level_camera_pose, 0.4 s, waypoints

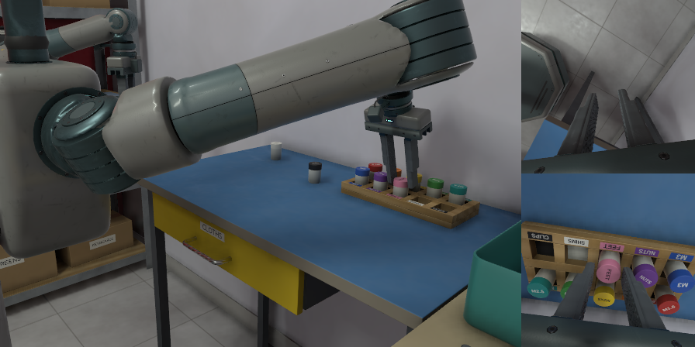R 314 312 955, 24 95 20, -66 1 75, 39. L -385 248 1345, 0 100 0, 16 0 99, 30. Base. Camera 1155, 0 30 95, 100 -1 0
R578578489524595520434501575039 L404562586500600500516500599030 B500500500

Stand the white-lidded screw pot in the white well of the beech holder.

R573568497524595520434501575039
